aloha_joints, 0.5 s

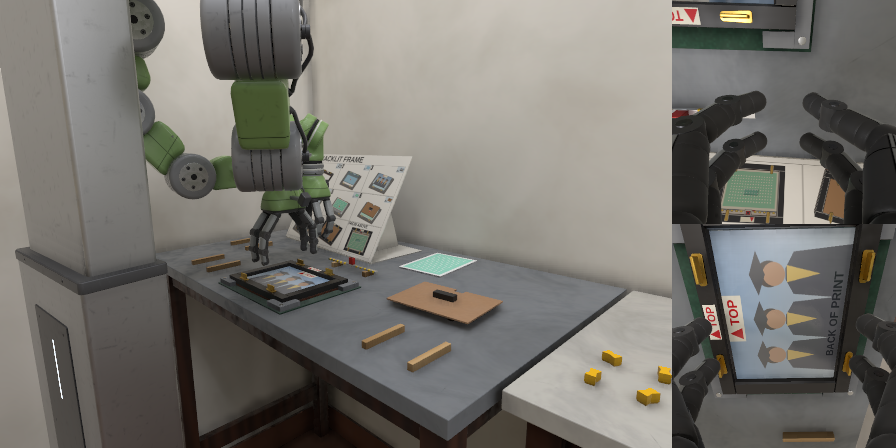R joints -45 -51 74 81 133 130 6, 273 -5 927, 0 0 -100, -99 13 0, 109, tips 18 -63 147, 18 63 146, -18 63 146, -18 -63 146. L joints -20 -9 38 84 118 150 41, 437 68 929, -1 1 -100, 14 99 0, 27, tips 18 21 146, 18 -22 147, -18 -22 146, -18 22 147. Torso joints 805. Base. Camera -343 -696 1167, 74 65 -19, 66 -75 -2
[-0.351, -0.163, 0.666, 1.469, 2.066, 2.609, 0.712, 0.21, 0.018, 0.021, 0.146, 0.018, -0.022, 0.147, -0.018, -0.022, 0.146, -0.018, 0.022, 0.147, -0.787, -0.891, 1.285, 1.406, 2.324, 2.266, 0.099, 0.87, 0.018, -0.063, 0.147, 0.018, 0.063, 0.146, -0.018, 0.063, 0.146, -0.018, -0.063, 0.146, 0.805, 0.000, 0.000, 0.000]

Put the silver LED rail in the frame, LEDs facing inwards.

[-0.351, -0.162, 0.665, 1.468, 2.067, 2.609, 0.712, 0.22, 0.018, 0.022, 0.147, 0.018, -0.021, 0.147, -0.018, -0.022, 0.147, -0.018, 0.022, 0.147, -0.626, -0.821, 1.276, 1.354, 2.316, 2.278, 0.120, 0.80, 0.018, -0.058, 0.147, 0.018, 0.056, 0.147, -0.018, 0.055, 0.147, -0.018, -0.057, 0.147, 0.805, 0.000, 0.000, 0.000]
